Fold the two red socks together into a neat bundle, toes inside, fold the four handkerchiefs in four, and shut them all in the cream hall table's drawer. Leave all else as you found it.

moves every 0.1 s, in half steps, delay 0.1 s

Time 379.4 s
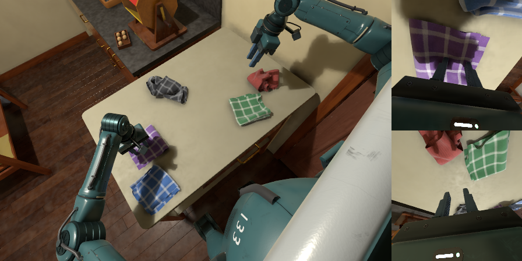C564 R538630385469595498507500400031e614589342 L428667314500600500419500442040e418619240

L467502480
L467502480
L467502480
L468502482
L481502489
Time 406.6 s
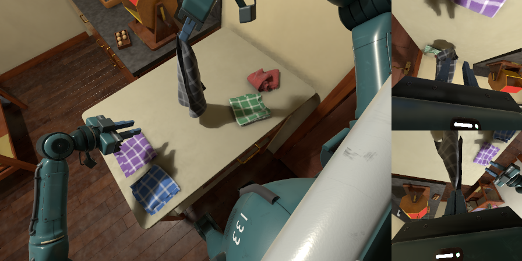C564 R484571349453587516463497407002e577557345 L440625319556565552432499573029e410614219

R502498499494526502500 L513496510502494499500
R502498499494526502500 L513494510502494499500
R502500499494526502500 L512496509500494497500
R503500500494528502500 L511496511502494499500
R503500500494528502500 L511496511502496499500
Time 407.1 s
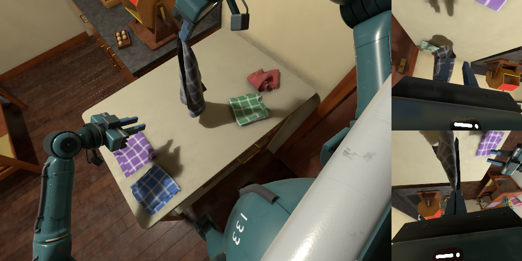C564 R485571349456587523441491419002e576555344 L443624322554563556428500569029e410615220

R502500499494526502500e499486493 L513494510502496499500
R502500499494524502500 L512494509502494499500
R502500499497516502500 L508496507
hold
hold
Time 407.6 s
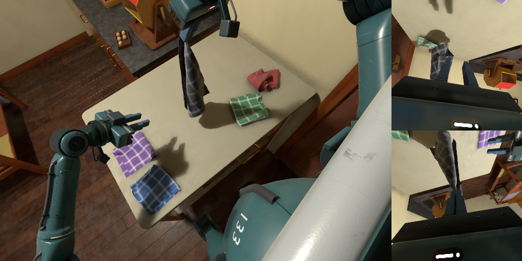C564 R485571349460587528426486435002e575553343 L446623324552562559425500566029e410615221

hold
hold
hold
hold
hold
